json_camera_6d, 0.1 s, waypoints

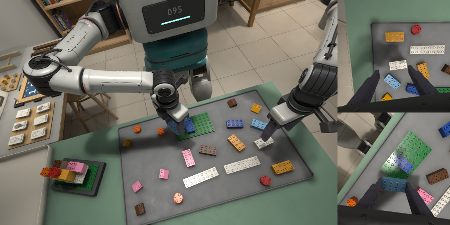R 24 53 695, 14 52 84, 67 57 -46, 62. L 363 66 596, 15 52 84, -92 38 -8, 79. Base. Camera 1470, -15 -52 -84
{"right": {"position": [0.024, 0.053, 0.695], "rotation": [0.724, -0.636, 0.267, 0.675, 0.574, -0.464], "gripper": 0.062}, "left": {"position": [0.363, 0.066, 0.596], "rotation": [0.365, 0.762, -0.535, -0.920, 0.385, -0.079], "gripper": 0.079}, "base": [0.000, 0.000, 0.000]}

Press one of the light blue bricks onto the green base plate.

{"right": {"position": [0.073, 0.036, 0.697], "rotation": [0.885, -0.449, 0.120, 0.440, 0.727, -0.527], "gripper": 0.053}, "left": {"position": [0.363, 0.066, 0.596], "rotation": [0.365, 0.762, -0.535, -0.920, 0.384, -0.080], "gripper": 0.079}, "base": [0.000, 0.000, 0.000]}
